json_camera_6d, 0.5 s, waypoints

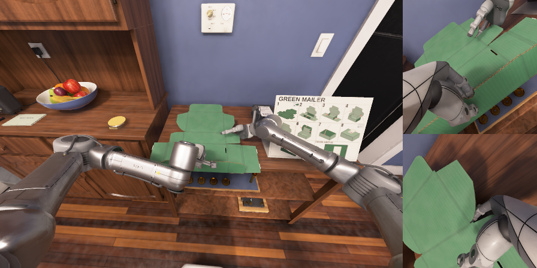R 119 -3 751, -97 17 19, 22 17 96, 64, tips 13 16 135, 25 93 136, 6 100 136, -10 105 132. L -5 137 633, 6 72 69, -16 69 -71, 1, tips 17 -42 133, 26 -60 135, 6 -59 134, -11 -58 132. Base. Camera 1365, 0 -75 -67
{"right": {"position": [0.119, -0.003, 0.751], "rotation": [-0.136, -0.971, 0.199, 0.223, 0.165, 0.961], "gripper": 0.064, "thumb": [0.013, 0.016, 0.135], "index": [0.025, 0.093, 0.136], "middle": [0.006, 0.100, 0.136], "ring": [-0.010, 0.105, 0.132]}, "left": {"position": [-0.005, 0.137, 0.633], "rotation": [0.986, 0.069, -0.154, -0.159, 0.686, -0.710], "gripper": 0.001, "thumb": [0.017, -0.042, 0.133], "index": [0.026, -0.060, 0.135], "middle": [0.006, -0.059, 0.134], "ring": [-0.011, -0.058, 0.132]}, "base": [0.000, 0.000, 0.000]}

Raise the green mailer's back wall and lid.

{"right": {"position": [0.118, 0.000, 0.752], "rotation": [-0.123, -0.972, 0.201, 0.221, 0.171, 0.960], "gripper": 0.076, "thumb": [0.011, 0.006, 0.134], "index": [0.025, 0.099, 0.135], "middle": [0.006, 0.096, 0.136], "ring": [-0.011, 0.094, 0.131]}, "left": {"position": [-0.005, 0.135, 0.634], "rotation": [0.986, 0.065, -0.152, -0.155, 0.687, -0.710], "gripper": 0.030, "thumb": [0.014, -0.024, 0.134], "index": [0.025, -0.076, 0.136], "middle": [0.006, -0.074, 0.135], "ring": [-0.011, -0.071, 0.131]}, "base": [0.000, 0.000, 0.000]}
